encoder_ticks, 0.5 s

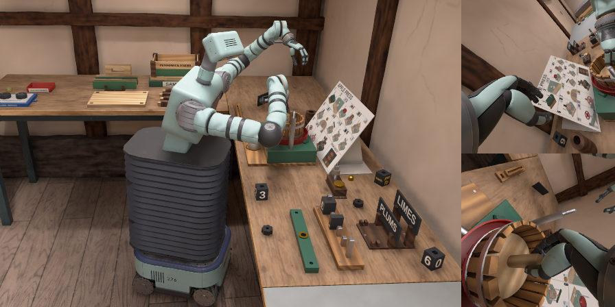R joints 97 33 -51 112 99 -89 26, 456 90 946, 32 0 -95, -2 100 -1, 19, tips 12 19 105, 17 52 105, 4 50 105. L joints 26 93 36 105 137 -89 22, 479 361 1111, 28 -19 -94, -77 54 -34, 32, tips 13 -17 105, 18 -62 106, 3 -62 105. Torso joints 124. Base. Camera 561 -1702 1689, -17 87 -47, 98 21 3
3152,2428,1464,3327,3170,1033,2347,19,12,19,105,17,52,105,4,50,105,2342,3101,2461,3248,3610,1035,2299,32,13,-17,105,18,-62,106,3,-62,105,124,0,0,2048

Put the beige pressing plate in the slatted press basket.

3155,2429,1465,3327,3174,1032,2348,31,12,12,104,18,60,105,4,59,105,2342,3101,2462,3248,3610,1035,2299,32,13,-17,105,18,-62,105,3,-62,105,124,0,0,2048
